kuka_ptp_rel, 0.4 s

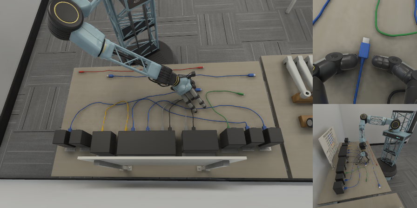R joints 61 82 52 114 -69 10 46, 674 7 9, 33 60 -73, 91 -39 10, 22, tips 0 -24 158, 30 125 157, 0 22 160, -30 125 156. Torso joints 570. Base. Camera 992 -383 976, -36 14 -92, 53 85 -7

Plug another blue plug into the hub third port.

GRIP(12.6)
SET_thumb({thumb_x 0.0, thumb_y 4.6, thumb_z -0.3})
SET_middle({middle_x 0.0, middle_y -5.3, middle_z 0.1})
